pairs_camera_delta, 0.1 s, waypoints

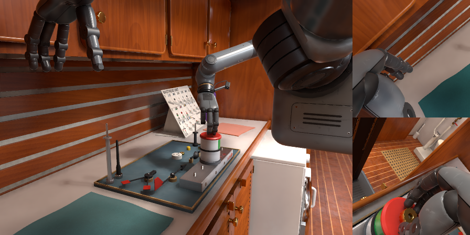R 128 44 917, 0 98 21, -2 21 -98, 23, tips 17 27 123, 25 67 125, 6 67 124, -13 40 59. L -179 -94 436, 0 98 20, 87 10 -49, 96, tips 17 13 122, 29 -106 123, 6 -107 125, -18 -107 121. Base. Camera 390, -1 -98 -20

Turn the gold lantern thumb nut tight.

R: position x=-2 y=+0 z=+0 rotation rx=-0.2 ry=-55.3 rz=-11.8 grip=+1 thumb thumb_x=+0 thumb_y=+0 thumb_z=+0 index index_x=+0 index_y=+1 index_z=+0 middle middle_x=+0 middle_y=+1 middle_z=+0 ring ring_x=+0 ring_y=+0 ring_z=+0 | L: position x=-2 y=+1 z=+0 rotation rx=-0.3 ry=+0.0 rz=-0.3 | base forward=+1 left=+0 turn_left=-0.1
